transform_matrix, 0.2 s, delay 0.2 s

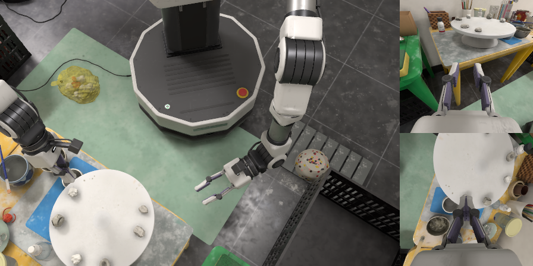R 514 -427 171, 40 18 -90, 89 -31 33, 0. L 603 -94 59, 30 -93 -21, -95 -31 0, 31. Camera 801 -141 1073, -35 6 -93, 20 98 -1
right matrix: 0.222 0.890 0.397 0.514 0.934 -0.311 0.176 -0.427 0.280 0.332 -0.901 0.171; gripper: 0.000
left matrix: 0.066 -0.952 0.299 0.603 -0.202 -0.306 -0.930 -0.094 0.977 0.001 -0.213 0.059; gripper: 0.031

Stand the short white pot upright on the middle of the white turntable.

right matrix: 0.423 0.778 0.466 0.550 0.787 -0.569 0.237 -0.423 0.449 0.267 -0.853 0.163
left matrix: 0.065 -0.952 0.298 0.603 -0.202 -0.305 -0.931 -0.094 0.977 0.000 -0.213 0.058
